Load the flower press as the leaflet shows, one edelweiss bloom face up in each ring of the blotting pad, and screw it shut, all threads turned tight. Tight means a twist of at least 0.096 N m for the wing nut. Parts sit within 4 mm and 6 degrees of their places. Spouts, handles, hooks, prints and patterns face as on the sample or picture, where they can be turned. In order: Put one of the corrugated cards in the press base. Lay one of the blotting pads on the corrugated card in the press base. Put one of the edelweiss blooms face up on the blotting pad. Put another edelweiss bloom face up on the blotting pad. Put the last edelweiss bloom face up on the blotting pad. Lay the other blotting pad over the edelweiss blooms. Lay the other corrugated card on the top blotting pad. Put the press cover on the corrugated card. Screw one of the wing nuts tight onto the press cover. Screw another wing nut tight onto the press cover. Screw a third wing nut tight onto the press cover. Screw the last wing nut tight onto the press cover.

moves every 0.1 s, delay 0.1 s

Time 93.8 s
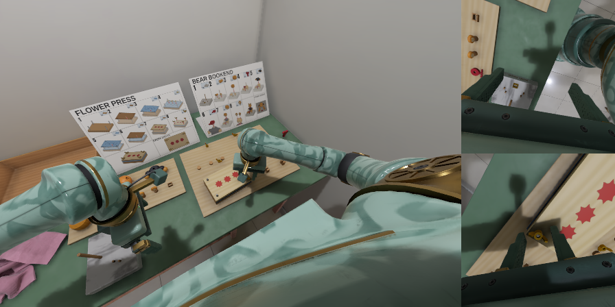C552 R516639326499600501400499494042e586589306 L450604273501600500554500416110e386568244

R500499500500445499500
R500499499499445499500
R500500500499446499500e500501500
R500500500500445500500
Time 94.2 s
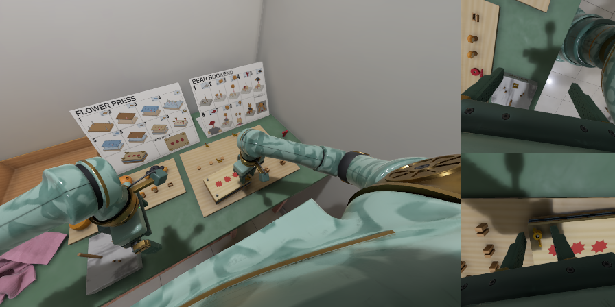C552 R516639326500600500437500422042e586589307 L450604273501600500554500416110e386568244

R500500499500444500500
R501499500500444499500e500500500
R500499500500445499500
R500500500500446500500
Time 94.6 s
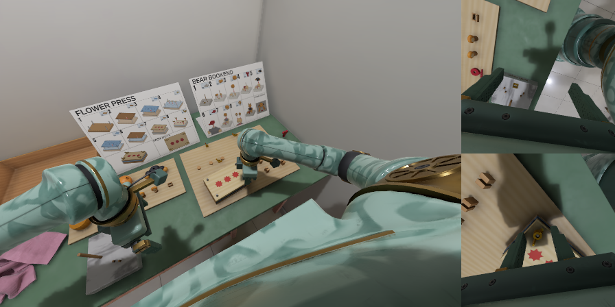C552 R516639326500600500517500401042e586589307 L450604273501600500554500416110e386568243

R500500500500446500500
R500500499500444499500e500500500
R500499499500444499500
R500499500500445499500
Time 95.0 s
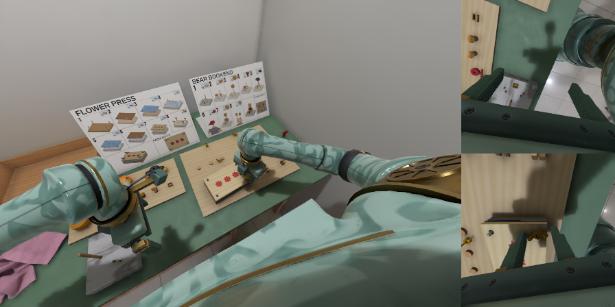C552 R516639325500600501584500446042e586589307 L449604273501600500554500416110e386568243

R500500500500445500500e500501500
R500500500499445500500
R500500499500445499500
R500499500500445499500e500500499
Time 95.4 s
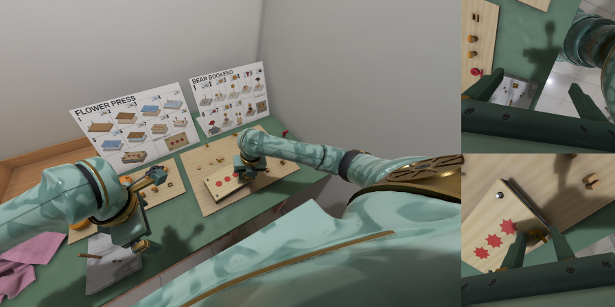C552 R516639326500600500597500526042e586588308 L450604273501600500554500416110e386568244

R500499500500447500500
R500500499500456500500
R501500499500469500500
R501500500500483500500
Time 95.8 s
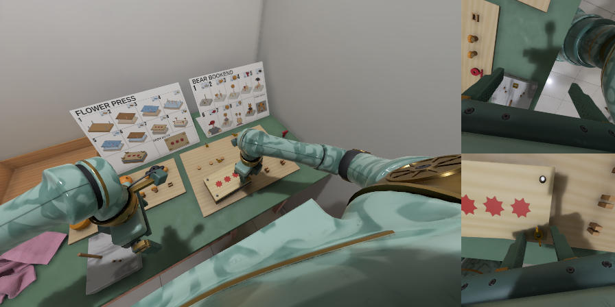C552 R516639325500600501556500583042e586588307 L450604273501600500554500416110e386568243

R500500500500494500468
R500500500500500500500
R500499500500504500500
R500499500500511500500
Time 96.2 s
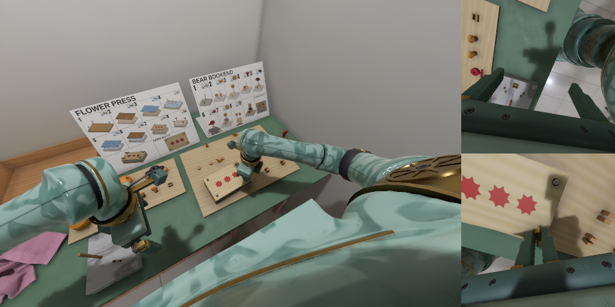C552 R516639326499600501548500587012e586588308 L450604273501600500554500416110e386568243

R500499500500519500500e499502499
R500499500500531500497
R500499499500543500494
R500499499500550501494e500501498
